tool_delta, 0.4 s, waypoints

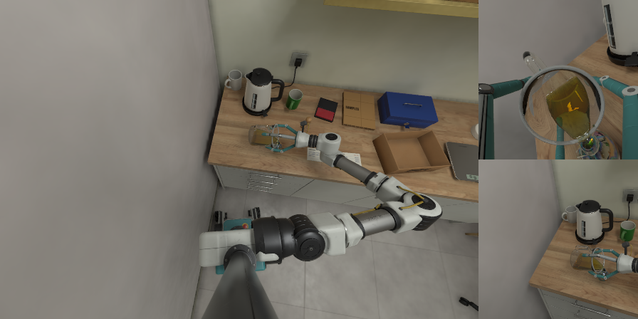R 134 811 441, -91 30 30, 39 86 32, 99, tips 0 -50 199, 47 34 199, -50 34 199. Camera 923, -1 93 36, 100 1 0

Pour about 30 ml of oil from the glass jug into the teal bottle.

R501497499501501500485t498524497i455476491m549475490
